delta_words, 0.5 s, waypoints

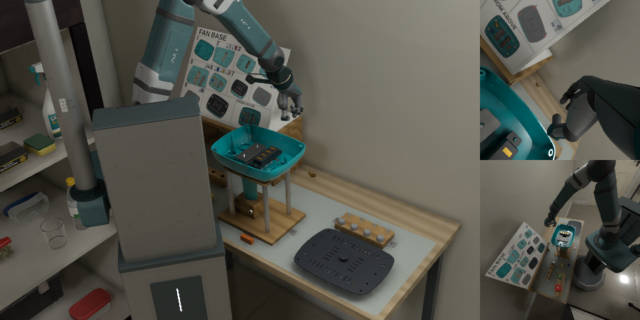R 94 877 1564, 2 96 -28, 56 22 80, 15, tips 17 26 106, 17 68 108, 6 44 75. Base. Camera 1194, -4 54 84, 100 7 0

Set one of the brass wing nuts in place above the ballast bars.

R right 12 down 35 away 15 tipnear 14 ccw 29 tipleft 3 close 1t500500500i500500500m500500500 B500500500
